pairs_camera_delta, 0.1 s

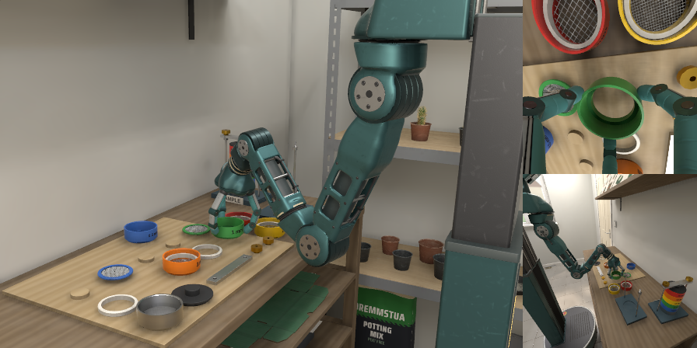R -83 124 1354, -18 93 31, 40 36 -84, 76, tips 0 -45 152, 41 23 152, -41 24 152. Base. Camera 509, 2 -97 -25

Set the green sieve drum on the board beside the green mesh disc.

position x=+3 y=+12 z=+5 rotation rx=+0.1 ry=+0.2 rz=-0.1 grip=-15 thumb thumb_x=+0 thumb_y=+13 thumb_z=-2 index index_x=-17 index_y=-10 index_z=-4 middle middle_x=+17 middle_y=-10 middle_z=-4
